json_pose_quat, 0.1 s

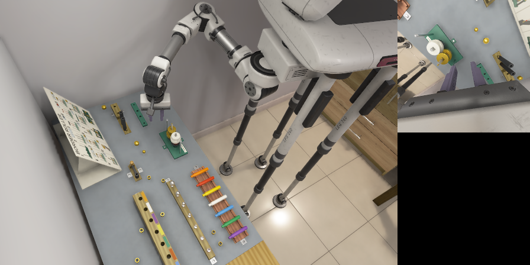R 636 -62 155, 0 1 -100, 99 -17 -1, 33. Base. Camera 761 652 1056, -25 -54 -81, -95 29 10
{"arm": {"position": [0.636, -0.062, 0.155], "rotation": [0.005, -0.764, -0.645, -0.001], "gripper": 0.033}, "base": [0.000, 0.000, 0.000]}

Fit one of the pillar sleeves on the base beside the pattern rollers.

{"arm": {"position": [0.677, -0.098, 0.149], "rotation": [0.001, -0.775, -0.632, 0.001]}}
